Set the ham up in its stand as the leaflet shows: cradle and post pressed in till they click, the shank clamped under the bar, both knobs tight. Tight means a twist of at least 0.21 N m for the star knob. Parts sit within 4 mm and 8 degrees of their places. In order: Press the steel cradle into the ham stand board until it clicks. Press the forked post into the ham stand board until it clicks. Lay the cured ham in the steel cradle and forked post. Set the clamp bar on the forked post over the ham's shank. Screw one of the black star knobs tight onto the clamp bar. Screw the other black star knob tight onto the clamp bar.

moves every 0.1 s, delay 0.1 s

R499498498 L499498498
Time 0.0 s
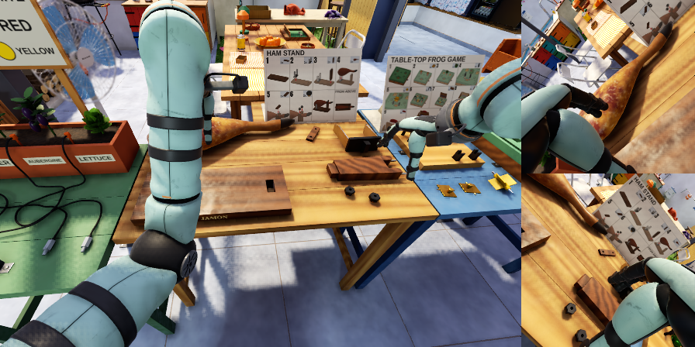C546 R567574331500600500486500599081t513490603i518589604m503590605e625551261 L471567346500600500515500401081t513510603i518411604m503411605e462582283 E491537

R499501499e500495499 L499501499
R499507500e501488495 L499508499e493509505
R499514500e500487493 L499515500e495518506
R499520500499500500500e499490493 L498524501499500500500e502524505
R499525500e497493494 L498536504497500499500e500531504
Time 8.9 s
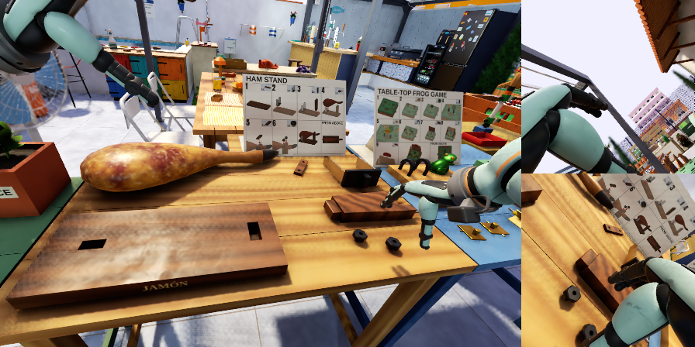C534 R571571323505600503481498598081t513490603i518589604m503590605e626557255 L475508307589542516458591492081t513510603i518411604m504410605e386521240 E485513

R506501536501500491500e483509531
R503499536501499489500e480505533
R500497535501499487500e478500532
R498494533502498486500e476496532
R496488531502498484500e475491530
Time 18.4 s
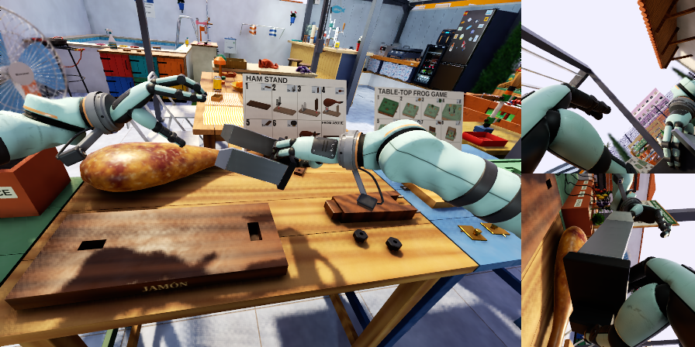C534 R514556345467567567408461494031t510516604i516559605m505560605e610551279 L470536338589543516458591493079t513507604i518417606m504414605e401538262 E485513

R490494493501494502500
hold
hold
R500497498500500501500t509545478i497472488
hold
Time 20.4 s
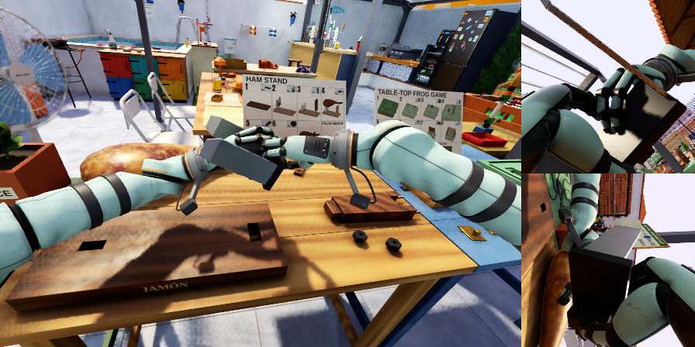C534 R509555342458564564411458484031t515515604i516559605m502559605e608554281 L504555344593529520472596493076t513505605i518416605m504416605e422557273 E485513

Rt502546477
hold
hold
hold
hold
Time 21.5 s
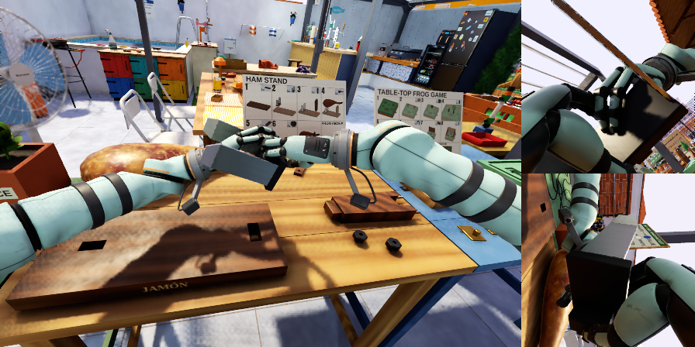C534 R509555342458564564411458484031t512515604i516559605m502560605e608554281 L505555344593529520472596493076t513505605i518416605m504416605e422557273 E485513

hold
Rm502483493 Li500506500m500505500
Lt500496500i500506500m500505500
Lt500496500i500506500m500505500
Lt500496500i500506500m500505500
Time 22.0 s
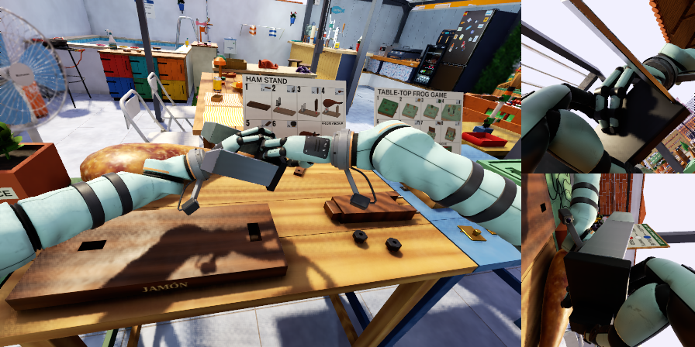C534 R509555342458564564411458484031t510516604i517559605m504560606e608554281 L505555344593529520472596493062t513499605i517425605m504423605e422557273 E485513

Lt500496500i500506500m500505500
Lt500501500i500501500m500505500
Lm500502500
Lt500482499i500512499m500505499
Rt509545478m500481492 Lt502462494i500524497m500510498
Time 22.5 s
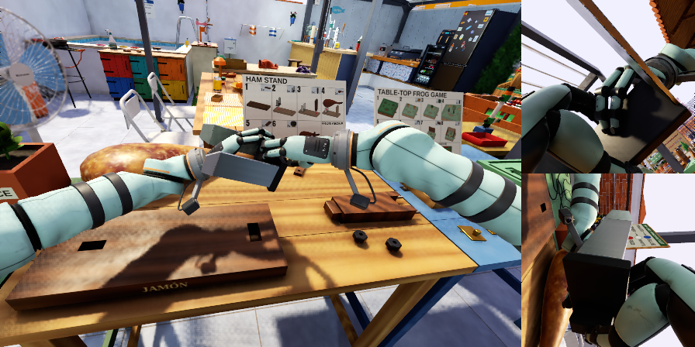C534 R509555342458564564411458484031t509516604i517559605m504561606e608554281 L505555344593529520472596493058t513498605i517427605m504428605e422557273 E485513

Lt504450485i500533492m500516496
Li499532492
Lt505451484i499533491m500518496
hold
R499497497500500501500 Li499534491
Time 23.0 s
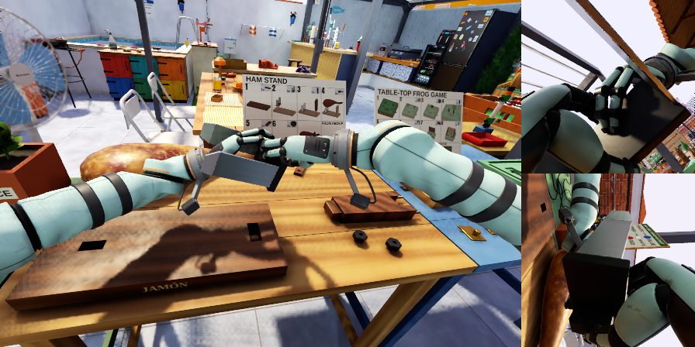C534 R509555342458564564411458484031t510516604i517559605m504561606e608554281 L505555344593529520471596493053t513495605i519429605m504428605e422557273 E485513

hold
hold
R499498498500500500500t505526493i500484495m499490497
Rt501500500i500499500m500499500
Rt500499500i500501500m500501500 L500498498500500499500
Rt500499500i500502500m501502500
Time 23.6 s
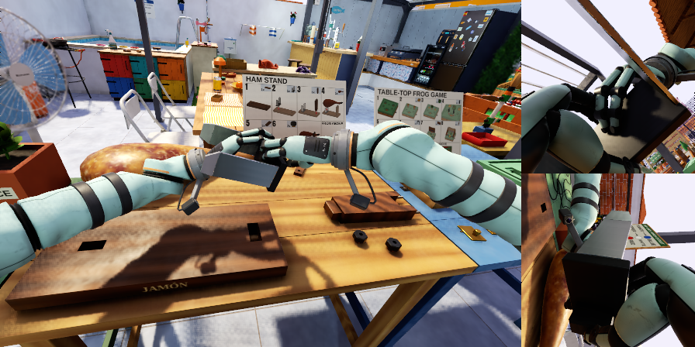C534 R509555342458564564411458484033t510514604i517559605m504561606e608554281 L505555344593530520471596493053t513495605i518429605m504429605e422557273 E485513

Rt500500499i500502500m500502500 L499497497
Rt500499500i500503500m500503500
Rt502494499i500508500m500509499
Rt503490500i500512500m499515499
Rt503494500i500509500m499515499
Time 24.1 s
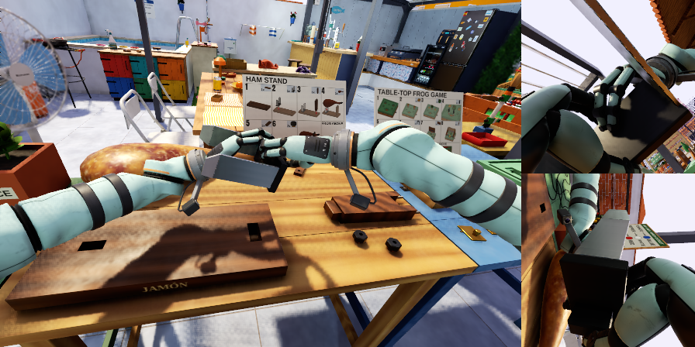C534 R509555342458564564411457484041t510510604i517564605m504565606e608554281 L505555344594529520472596493053t513496605i518430605m504429605e422557273 E485513

Rt501498501m499512499
Rm499509499
Rt500502500i501500500m498507499
Rm498505499
hold
Rm498503500
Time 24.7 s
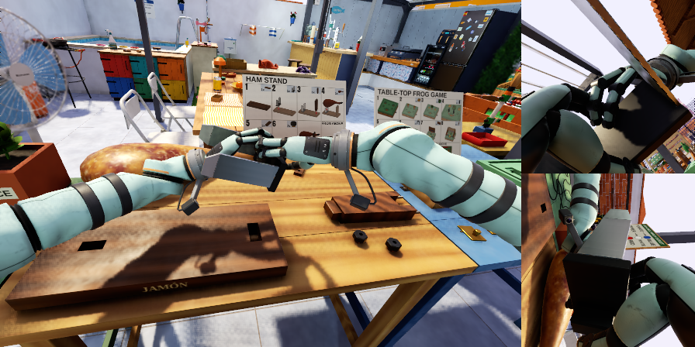C534 R509555342458564564411458483056t512506604i518572605m503577604e608554281 L504555344594529520472596492053t513496605i518430605m504429605e422557272 E485513

hold
R500495496m499502500
R503491493m499502500
R507485487m499502500
R511480481m499501500
R513477477 L495498496500500502500
R513477477m500497500 L488498494499500505500
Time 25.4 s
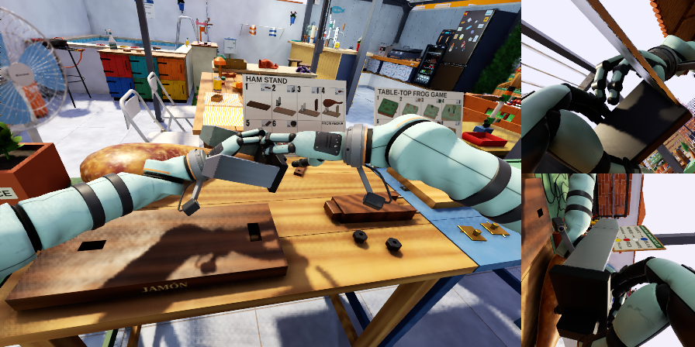C534 R513550337458564564411458484056t512506604i518572605m503578605e611550277 L505555344594529520472596492053t513496605i518430605m504430605e422557272 E485513

R511480480m501495500 L477499491498500509500
R508485485 L465501488497500515500
R504491491 L458503485496501519500e471466486
R501495495 L455503484496501520500e475462484
L454503484496501521500
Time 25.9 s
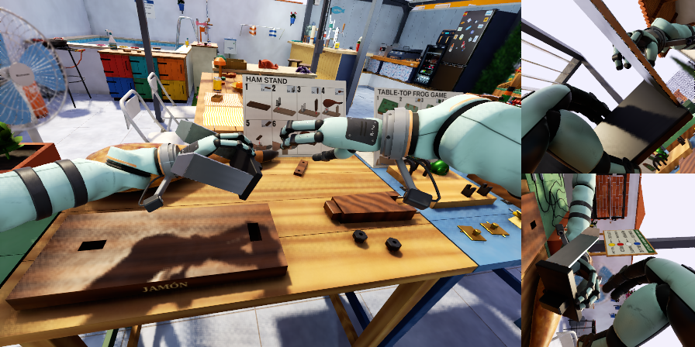C534 R518541328458564564411457484054t512506604i518572605m504574605e617543269 L491558340585549519452587489053t513496605i518430605m504430605e409546267 E485513

L454502484495501521500
L453503484495501521500
L454503484496501522500
L454503484496501522500
L455503484495501522500
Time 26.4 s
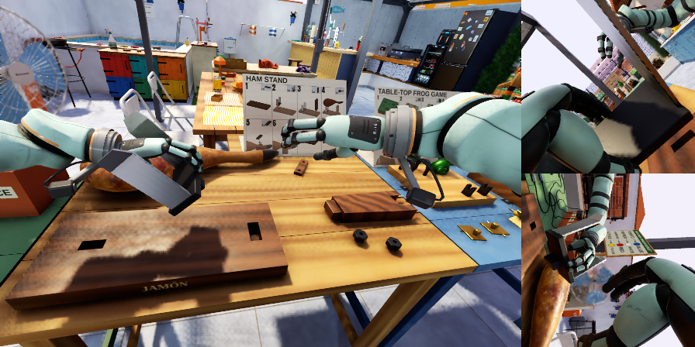C534 R518541328458564564411457484054t512506604i518572605m504573605e617543269 L465562332560579513423561484053t513496605i518430605m504430605e398528256 E485513

L455504485495501521500
L455504485495501521500
L456504484495501522500
L456504484496501521500
L462507487496501518500
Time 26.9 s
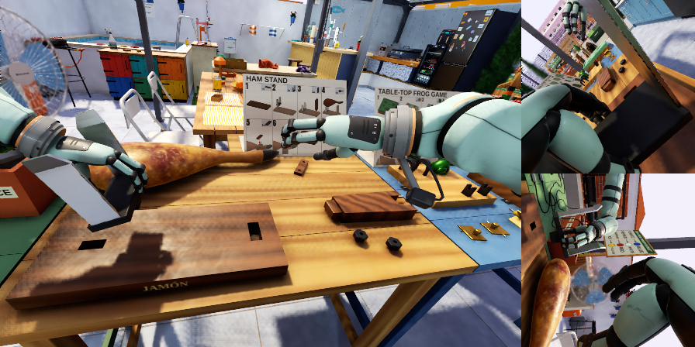C534 R518541328458564564411457484054t512506604i518572605m504573605e617543269 L439567324525597505405525482053t513496605i518430605m504430605e395518249 E485513

L472511490497500514500
L483516493498500510500
L492519496
L498517498
L500512498
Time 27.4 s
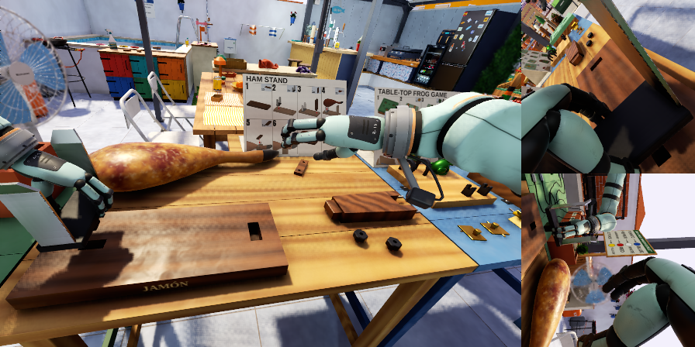C534 R518541328458564564411458484054t512506604i518572605m504573605e617543269 L425576320503600501402503482053t513496605i518430605m504430605e394517247 E485513

R500498498 L500506498
hold
hold
hold
Lt505450483i499532491m501516497
L501497499
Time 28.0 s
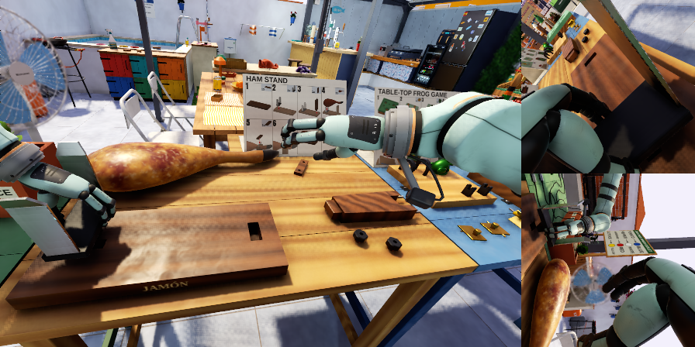C534 R518541328458564564411458484054t512506604i518572605m504573605e617543269 L425581320503600501402503482053t513496605i518430605m504430605e394519247 E485513

R502498499 L501496499
L501496499
hold
hold
hold
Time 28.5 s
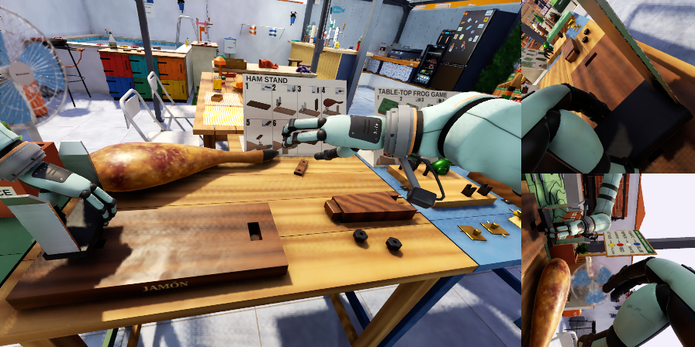C534 R519541328458564564411458484054t512506604i518572605m504573605e617543269 L425580320503600501402503482053t513495605i518430605m504429605e394519248 E485513

L501501496497500502500
L503504495495500503500e504506508
Re499499502 L503503496e501508507
L501501498e499508505
L500498498500500500500
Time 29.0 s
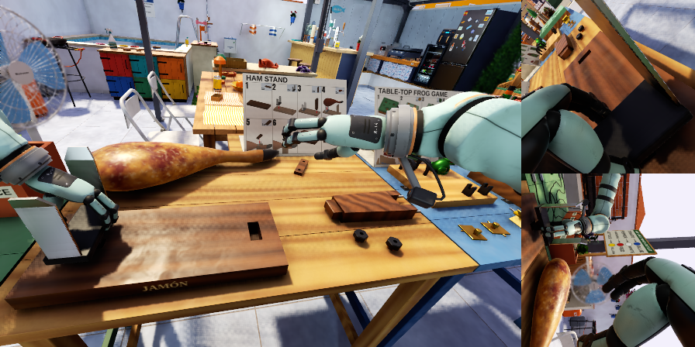C534 R519541328458564564411457484054t512506604i518572605m504573605e617542268 L426583319500600497402500482053t513495605i518430605m504429605e394520248 E485513

hold
hold
hold
L501498499
L501499498
L501499498
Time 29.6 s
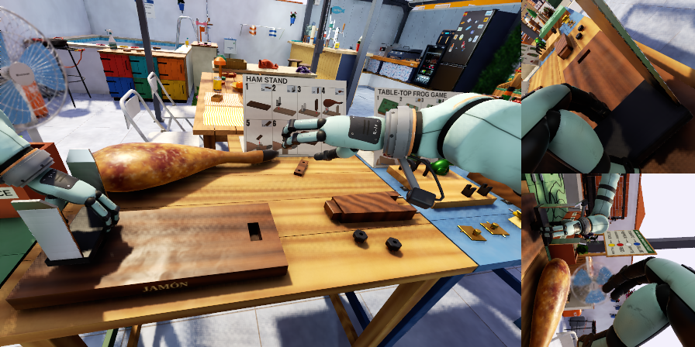C534 R519541328458564564411458484054t512506604i518572605m504573605e617542268 L426584319500600496402500482053t513495605i518430605m504429605e394521249 E485513

L501499498
L501500499
L500501499
L500501498
L500501498
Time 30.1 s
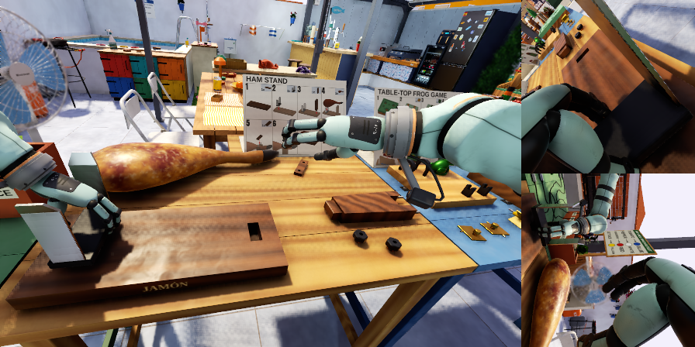C534 R519541328458564564411458484054t512506604i518572605m504573605e617542268 L426585319500600496402500482053t513495605i518430605m504429605e394522249 E485513

L500500498t506451483
hold
hold
L500501499
L500504499
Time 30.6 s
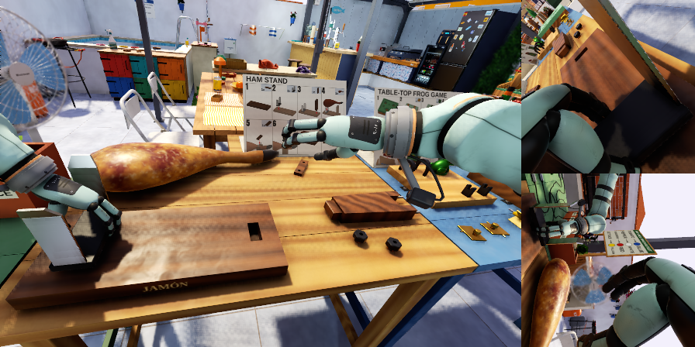C534 R519541328458564564411458484054t512506604i518572605m504573605e617542268 L426587319500600496402500482053t514495605i518430605m504429605e394522249 E485513

L500504498
L500503498
hold
hold
hold
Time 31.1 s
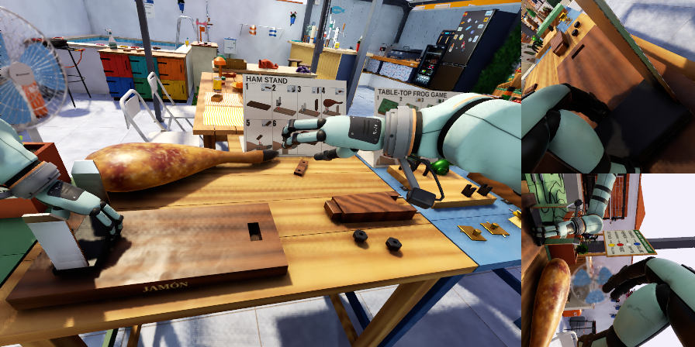C534 R519541328458564564411458484054t512506604i518572605m504573605e617542268 L426589319500600496402500482054t514496605i518430605m504429605e393524250 E485513

Lt502473497i499517498m500508499
Lt501500500i500501500m500501500
Lt500501500i500499500m500499500
Lt500501500i500499500m500499500
Lt500501500i500498500m500498500
Lt500501500i500498500m500497500
Lt500507499i500492500m500492500
Lt499504500
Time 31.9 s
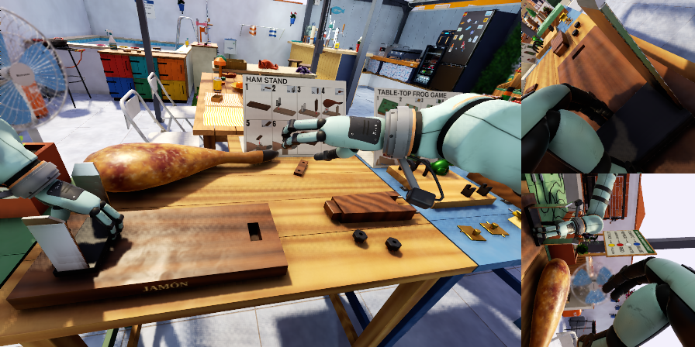C534 R519541329458564564411458484054t512506604i518572605m504573605e617542269 L426589319500600496402500482060t514499605i518427605m504426606e393524250 E485513

L500496499t499501500i500496500m499496500
L500491498t499497500i500501500m499501500
L500487497t499496500
L500484496502500500500
L499487496503501500500
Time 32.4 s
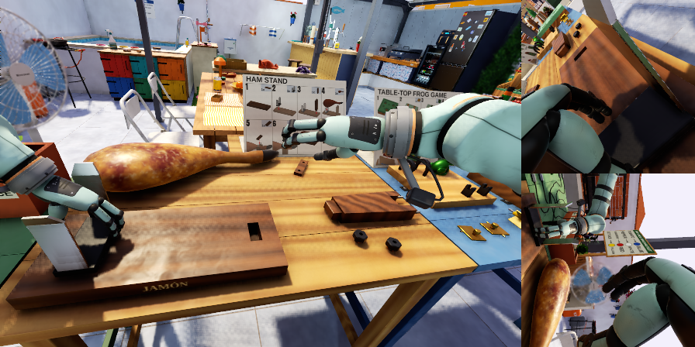C534 R519541329458564564411458484054t512506604i518572605m504573605e617542268 L426586319500600496402499482067t513501604i518422606m503421606e393522249 E485513

L499493497
hold
hold
hold
hold
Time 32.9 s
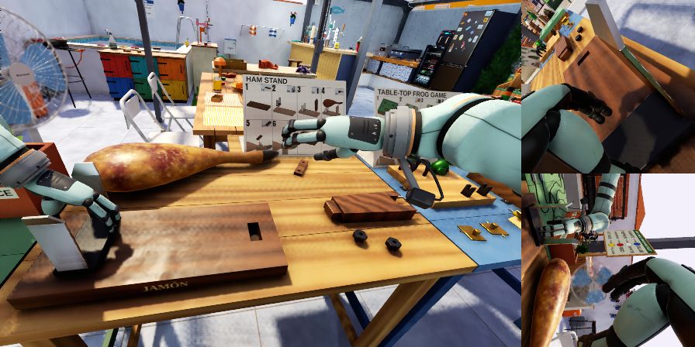C534 R519541329458564564411458484054t512506604i518572605m504573605e617542269 L426583319500600499402500482065t513499604i518422606m503422606e392521248 E485513

hold
L500499498
hold
L500499499
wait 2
L500498498501500500500t500497500i500502500m500502499
L500498497t500491500i500508500m500508499
L499498497501500500500t500488500i500511500m500512500
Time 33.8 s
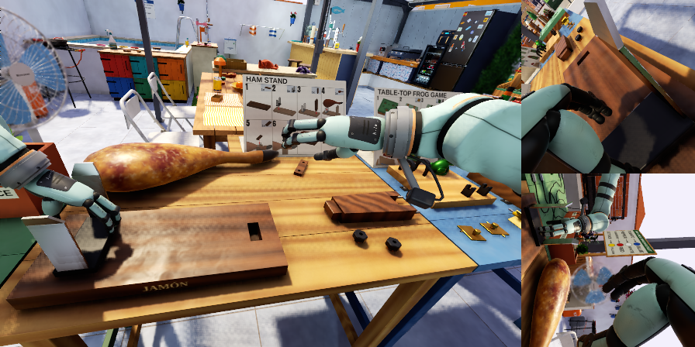C534 R519541329458564564411458484054t512506604i518572605m504573605e617542269 L426583318500600499402500482064t513499604i518422606m503422606e392521247 E485513

L499499498t500488500i500511500m500512500
L500500499t500495500i500502500m500501500
L500501499t501481497i499512499m500506499
Lt500498500i500503500m500503500
L500500499t501489498i500510498m500507499
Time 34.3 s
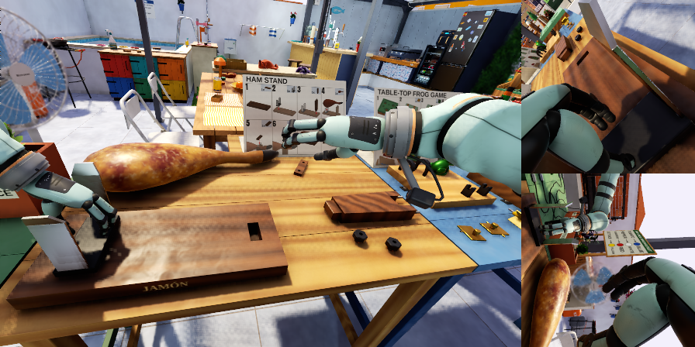C534 R519541329458564564411458484054t512506604i518572605m504573605e617542269 L426584318500600500402500482038t513484604i518434606m503433605e392521247 E485513

L500501499t499506501i500498500m500501500
L500502498
L500503498i500496501
L500504499
L500505499
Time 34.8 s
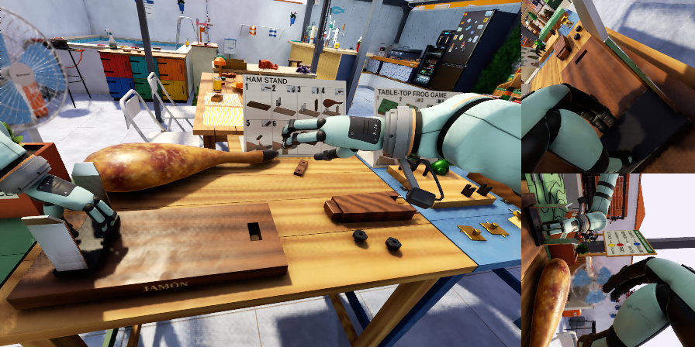C534 R519541329458564564411458484054t512506604i518572605m504573605e617542269 L426586318500600500402500482033t512483604i517438605m503438605e392522247 E485513

L500506498t500501500
L500506498
L500508499t501500500
L499509499i501499500
Li501498500
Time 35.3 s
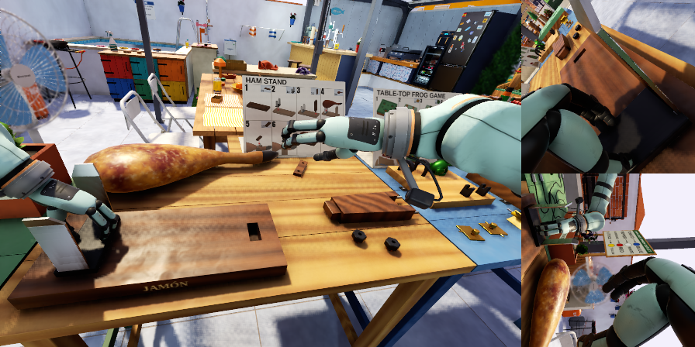C533 R518541329458564564411457483054t512506604i518572605m504573605e617542270 L426588319500600501402500482035t512485604i517438605m503437605e391523249 E485513

hold
Li501498501
Lt502499501m500499501
Li501497501
Rt500497500i500503500m500502500 L499507498t502502501i501493501m500496501
Rt500492500i500508500m500507500 L499504498t502509500i501486500m500489500
Rt500487500i500513500m500513500 L499498498t503517500i501478500m500481500
Rt501486499i500513499m500514500 L499485498t503524499i501473498m500476499
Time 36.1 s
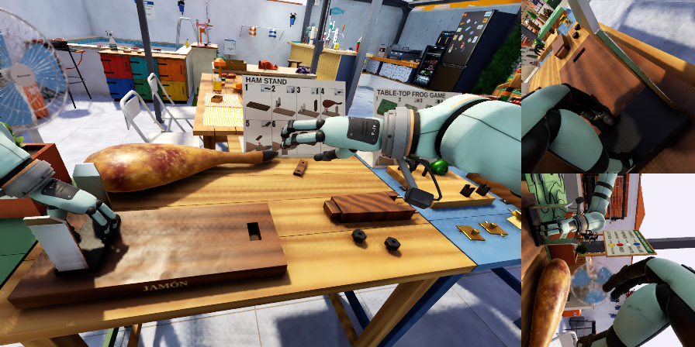C534 R518541329458564564411457484059t512504604i518575606m504576605e617542269 L426587319500600500402500482036t512485605i518436605m504435605e391523248 E485513

Ri500509498 L500470498t500515499i500485498m500483499
L501457498t499504500i499500500m500497500
L501450498t498498500i499506501m500505500
L503449500t499497500i499506501
L506453503m500503500
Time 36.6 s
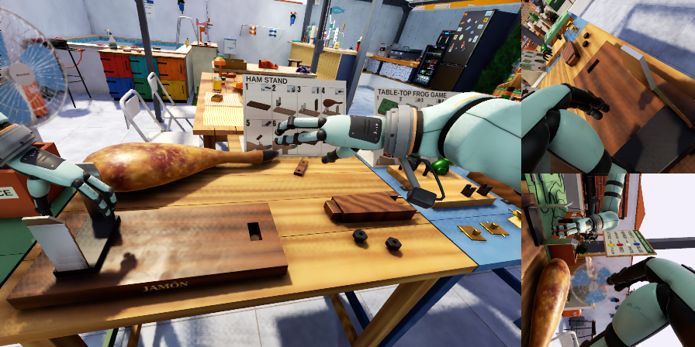C534 R519541328458564564411458484081t513490603i518587605m503589605e617542269 L426570318500600500402500482075t514504605i518416605m504416605e393516245 E485513

Ri500503499 L514465508e521489512
L521479512
L522490513
L517498510
L509500504
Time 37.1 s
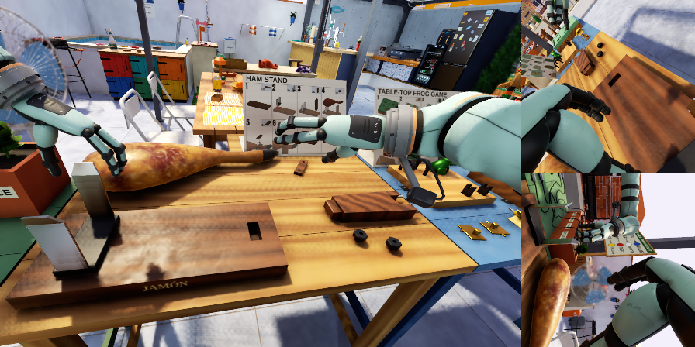C534 R519541328458564564411458484081t513490603i518588605m503589605e617542268 L434554323500600500402500483071t513502604i517419605m504419605e402510249 E485513

hold
hold
hold
hold
hold
L500500499
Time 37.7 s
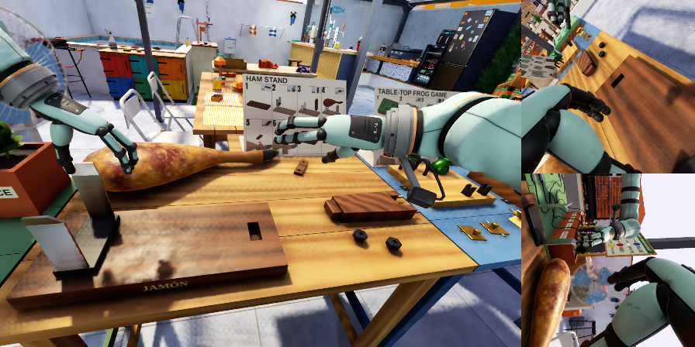C534 R519541328458564564411458484081t513490603i518588604m503589605e617542268 L437554325500600500402500483071t513502604i517419605m504419605e404511251 E485513

R499499499 L499500499
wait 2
L500499498
hold
L500498498
R500492497e498503504 L500492497501500500500e501500502
